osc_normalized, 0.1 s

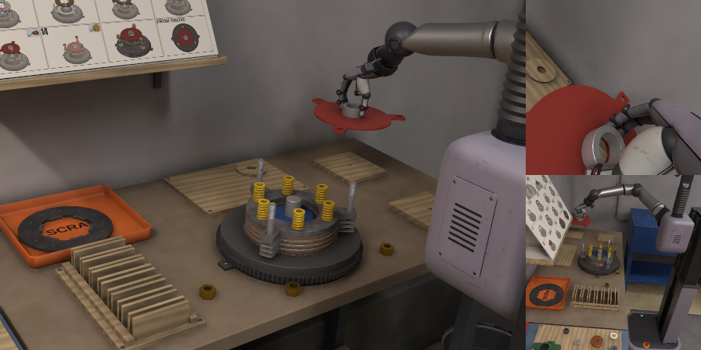R 646 -303 179, 1 1 -100, 100 -2 1, 39, tips 11 13 105, 21 63 105, 5 65 106, -8 36 47. Base. Camera -393 772 676, 71 -57 -41, -60 -80 8

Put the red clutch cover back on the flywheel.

[-0.070, 0.121, 0.006, 0.000, 0.000, 0.000, 0.39, 0.000, 0.000, 0.000, 0.000, 0.000, 0.000, 0.000, 0.000, 0.000, 0.000, 0.000, 0.000, 0.000, 0.000, 0.000]
